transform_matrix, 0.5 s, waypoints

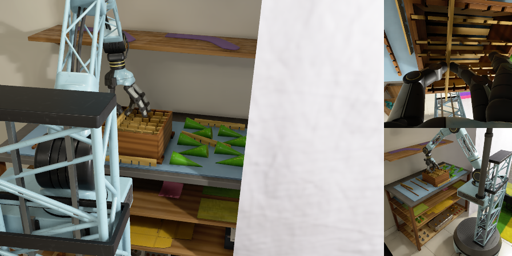R 703 42 156, -6 -12 -99, -5 -99 12, 0, tips 0 -12 175, 30 94 176, 0 10 177, -30 94 176. Base. Camera -720 -345 781, 90 7 -43, 9 -99 4
matrix: 0.997 -0.052 -0.064 0.703 -0.060 -0.991 -0.118 0.042 -0.057 0.121 -0.991 0.156; gripper: 0.000; thumb: 0.000 -0.012 0.175; index: 0.030 0.094 0.176; middle: 0.000 0.010 0.177; ring: -0.030 0.094 0.176
base: 0.000 0.000 0.000

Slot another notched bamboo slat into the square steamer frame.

matrix: 0.998 -0.058 -0.010 0.701 -0.059 -0.991 -0.118 0.042 -0.003 0.119 -0.993 0.137; thumb: 0.000 -0.001 0.170; middle: 0.000 -0.008 0.168
